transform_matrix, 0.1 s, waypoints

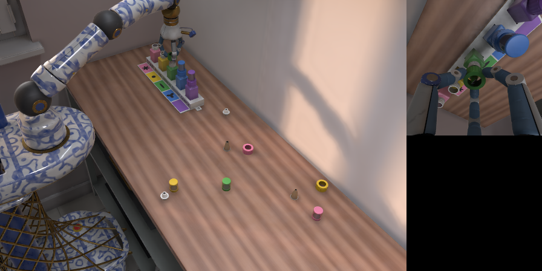R 656 180 145, -2 1 -100, -98 -21 1, 31, tips 0 -23 146, 21 12 146, -20 12 146. Base. Camera -39 -1178 1110, 39 62 -69, 85 -53 1
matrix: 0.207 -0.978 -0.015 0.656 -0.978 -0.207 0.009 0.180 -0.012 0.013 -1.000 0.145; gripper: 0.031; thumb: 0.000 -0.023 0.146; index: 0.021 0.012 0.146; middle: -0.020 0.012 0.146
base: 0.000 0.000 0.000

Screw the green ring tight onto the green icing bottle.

matrix: 0.195 -0.981 -0.014 0.656 -0.981 -0.195 0.010 0.180 -0.012 0.012 -1.000 0.120; gripper: 0.017; thumb: 0.000 -0.002 0.135; index: -0.007 -0.004 0.128; middle: 0.008 -0.004 0.128
